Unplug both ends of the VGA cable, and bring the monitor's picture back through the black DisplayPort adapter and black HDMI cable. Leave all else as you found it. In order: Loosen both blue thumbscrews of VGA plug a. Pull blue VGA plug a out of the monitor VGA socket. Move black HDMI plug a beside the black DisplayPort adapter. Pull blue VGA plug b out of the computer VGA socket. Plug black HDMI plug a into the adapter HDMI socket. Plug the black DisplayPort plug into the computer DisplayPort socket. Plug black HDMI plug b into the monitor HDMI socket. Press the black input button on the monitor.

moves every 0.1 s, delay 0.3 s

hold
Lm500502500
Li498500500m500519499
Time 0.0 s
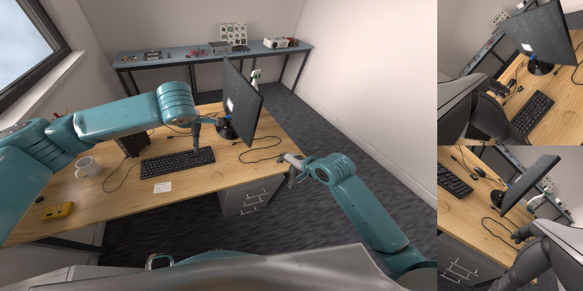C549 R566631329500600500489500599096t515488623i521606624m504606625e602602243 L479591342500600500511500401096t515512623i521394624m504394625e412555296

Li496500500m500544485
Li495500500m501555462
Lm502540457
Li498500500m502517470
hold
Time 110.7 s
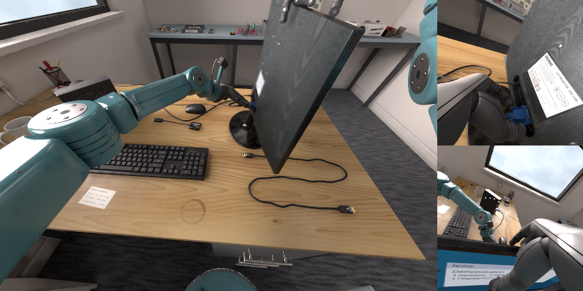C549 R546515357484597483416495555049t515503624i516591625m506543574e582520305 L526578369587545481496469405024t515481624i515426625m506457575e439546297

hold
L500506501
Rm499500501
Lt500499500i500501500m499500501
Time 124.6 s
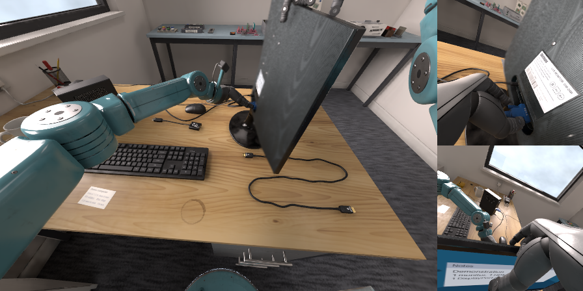C549 R546515357484597483416496555050t515503624i516591625m506543574e582519305 L526578369587545481495470405006t520469623i516440625m506457571e439546297

L498504504499499500500t501459479m500500497
L498504504496499501500
L499504504494499501500
Rm501499501 L499505504494499501500i509542475m500500497
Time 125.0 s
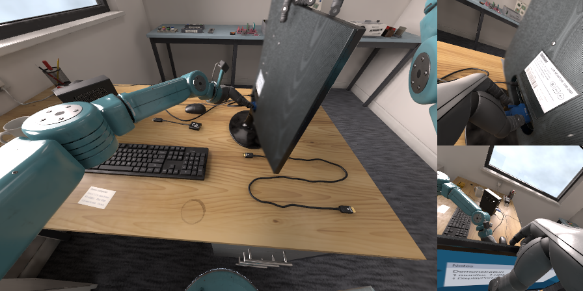C549 R546515357484597483416496555050t515503624i516591625m506543574e582519305 L526577369587545481495469405006t521469623i516440625m506456570e439546297

L498505504494499500500
L498505503495499500500
Lt502457478i509542474m500500497
Rm500499501 L499505503
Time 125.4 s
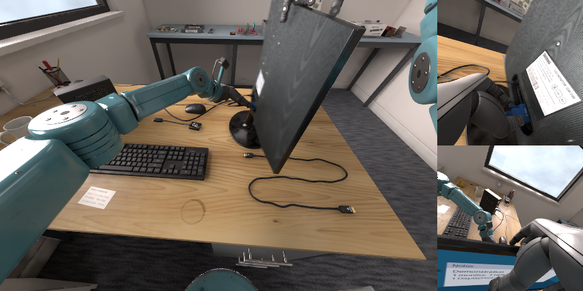C549 R546515357484597483416496555050t515503624i516591625m506543574e582519305 L526577369587544477495462408007t519470623i516440625m506456568e443546297

L499505503499500501500
Lm500500497
hold
hold
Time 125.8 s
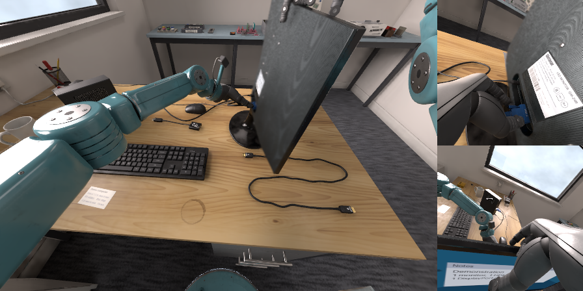C549 R546515357484597483416496554049t515503624i516591625m506543574e582519305 L526577369587543476495459409007t518470624i516441625m506455565e444546297

L500502502500500500500
hold
Rm500500501
hold
L501502502
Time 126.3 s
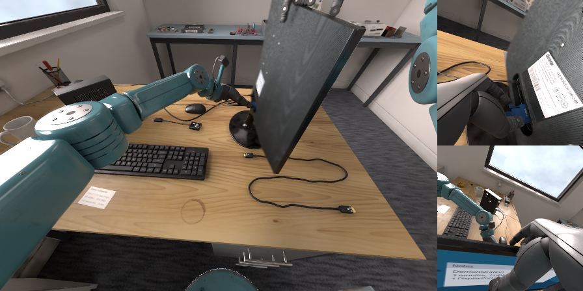C549 R546515357484597483416496554049t515503624i516591625m506543574e582519305 L526577369587543476495459409007t518470624i516440625m506455563e444546297

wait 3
L499504502498500500500t503458479i509542475
L498505503496499501500t501468486i506531484m500500502
L498505503495499501500t498491497i501507496m500501507
R502518503 L499505503496500501500t497507500i499488500
Lt497509500i499485500m500500509
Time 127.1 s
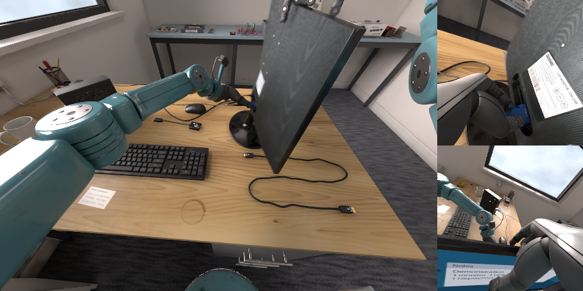C549 R546515357484597483416496555050t515503624i516591625m506543574e582519305 L526577369587542475495457410008t518471624i516441625m506455563e445546297

Lt497510500i499484501m500500508
Lt497507500i500494500m499499507
Lt499502500m499498507
L501504501t500499500i500502500
